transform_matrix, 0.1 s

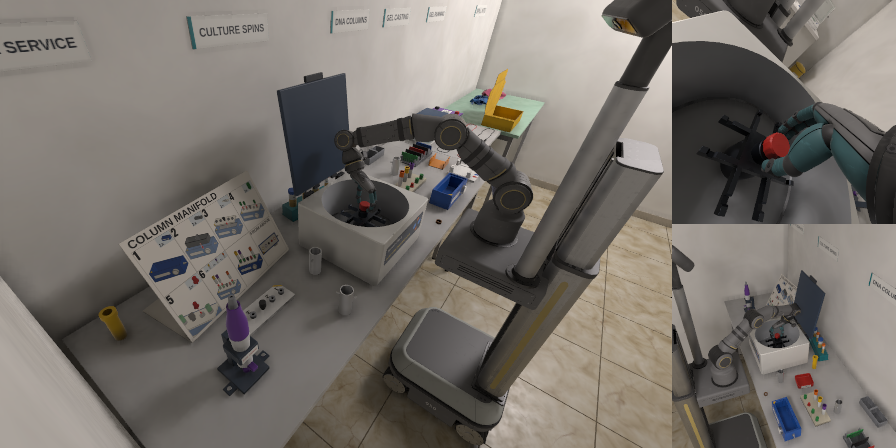R 445 197 925, -1 1 -100, -96 29 1, 43, tips 12 11 105, 17 67 106, 3 67 106. Base. Camera 23 1004 1517, 44 -67 -60, -81 -58 5
matrix: -0.290 -0.957 -0.006 0.445 -0.957 0.290 0.014 0.197 -0.012 0.010 -1.000 0.925; gripper: 0.043; thumb: 0.012 0.011 0.105; index: 0.017 0.067 0.106; middle: 0.003 0.067 0.106
base: 0.000 0.000 0.000

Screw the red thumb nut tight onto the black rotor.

matrix: -0.292 -0.956 -0.007 0.445 -0.956 0.292 0.015 0.198 -0.012 0.011 -1.000 0.925; gripper: 0.033; thumb: 0.012 0.016 0.105; index: 0.017 0.062 0.106; middle: 0.003 0.061 0.106
